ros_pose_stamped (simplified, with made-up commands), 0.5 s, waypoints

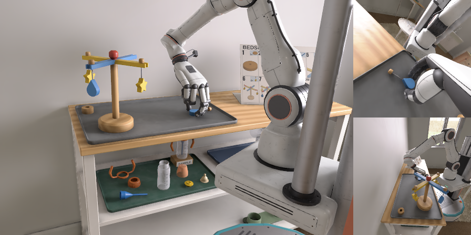R 497 -68 29, 0 0 -100, -98 17 0, 45, tips 22 33 176, 34 100 178, 9 99 178, -14 57 93, -31 55 85. Camera -208 819 431, 62 -69 -36, -73 -68 4
pose: {position: {x: 0.4965, y: -0.0682, z: 0.0291}, orientation: {x: 0.642, y: -0.766, z: 0.000, w: 0.002}}
gripper: {position: 0.0449}
thumb: {thumb_x: 0.0215, thumb_y: 0.0332, thumb_z: 0.1761}
index: {index_x: 0.0336, index_y: 0.0996, index_z: 0.1778}
middle: {middle_x: 0.0091, middle_y: 0.0992, middle_z: 0.1776}
ring: {ring_x: -0.0137, ring_y: 0.0573, ring_z: 0.0935}
little: {little_x: -0.0305, little_y: 0.0551, little_z: 0.0847}

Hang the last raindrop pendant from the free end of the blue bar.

pose: {position: {x: 0.4963, y: -0.0683, z: 0.0256}, orientation: {x: 0.643, y: -0.766, z: 0.000, w: 0.001}}
gripper: {position: 0.0315}
thumb: {thumb_x: 0.0216, thumb_y: 0.0391, thumb_z: 0.1761}
index: {index_x: 0.0336, index_y: 0.0915, index_z: 0.1778}
middle: {middle_x: 0.0090, middle_y: 0.0908, middle_z: 0.1776}
ring: {ring_x: -0.0138, ring_y: 0.0573, ring_z: 0.0935}
little: {little_x: -0.0299, little_y: 0.0555, little_z: 0.0852}
